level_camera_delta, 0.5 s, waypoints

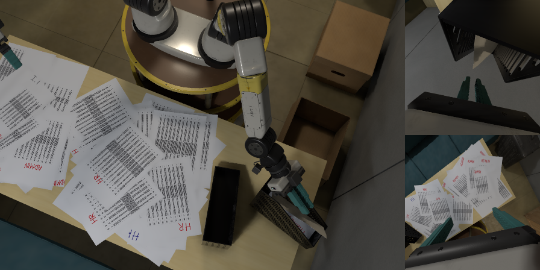R -550 1120 625, 0 100 0, -72 0 69, 110. L 343 1310 210, 58 50 -64, 64 20 74, 16. Camera 1604, 2 95 32, 100 -2 0

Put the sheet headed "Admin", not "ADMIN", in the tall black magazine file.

R499500500500500500500 L464440540511500510526
